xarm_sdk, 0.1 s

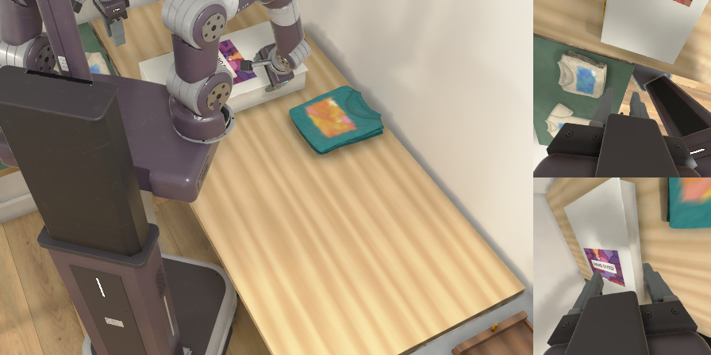R 401 -236 161, 47 41 -78, -59 -52 -62, 73. L 337 133 260, -1 0 -100, -69 -73 0, 32. Base. Camera -839 -555 1313, 61 16 -78, 25 -97 0
right.set_servo_cartesian([401.1, -235.7, 160.9, -141.6, -0.1, -48.7])
right.set_gripper_position(661)
left.set_servo_cartesian([336.9, 132.8, 260.1, 180.0, 0.4, -43.3])
left.set_gripper_position(292)
base.move(0.0, 0.0, 0.0)

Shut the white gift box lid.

right.set_servo_cartesian([400.4, -236.2, 178.2, -144.9, 0.3, -48.7])
right.set_gripper_position(679)
left.set_servo_cartesian([337.0, 132.9, 260.1, 179.9, 0.3, -43.3])
base.move(0.0, 0.1, 0.0)
